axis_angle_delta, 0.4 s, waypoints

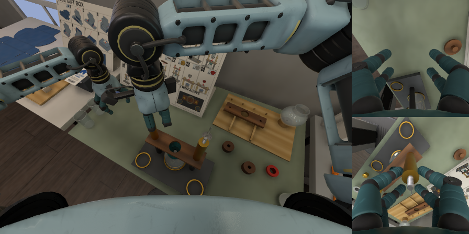R 315 53 1019, 0 0 -100, 95 32 0, 23, tips 18 -19 131, 19 20 131, -19 15 131, -19 -16 131. L 464 240 891, 0 0 -100, 71 -71 0, 62, tips 19 39 131, 19 -39 131, -19 -39 131, -19 39 131. Base. Head 0 58. Camera 123 1 1335, 53 0 -85, 0 -100 0

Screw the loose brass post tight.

right position: -1.7 0.2 0.1; rotation: 0.00 0.00 -1.00 55.8; gripper: 0.3; thumb: 0.1 3.4 -1.8; index: 0.0 -4.7 -3.2; middle: 0.0 -4.1 -3.0; ring: 0.0 4.2 -2.9
left position: 0.0 0.0 0.0; rotation: 0.97 -0.23 -0.02 0.1; gripper: 6.2; index: 0.0 0.0 0.0; middle: 0.0 0.0 0.0; ring: 0.0 0.0 0.0
base: 0.0 0.0 0.0
head: -0.1 -0.1
